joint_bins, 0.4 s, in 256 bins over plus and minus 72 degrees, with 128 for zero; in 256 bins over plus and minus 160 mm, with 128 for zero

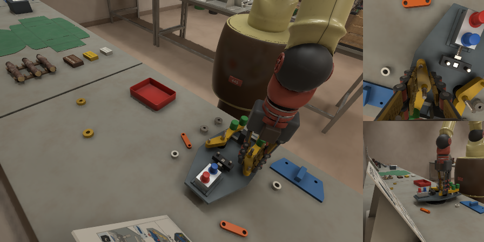R joints -22 27 38 85 0 29 7, 558 217 80, 0 0 -100, 26 -97 0, 25. Torso joints 273. Base. Camera 927 226 504, -60 -39 -70, -61 79 8

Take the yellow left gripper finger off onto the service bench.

128 121 125 131 128 134 128 24 128 128 128 128
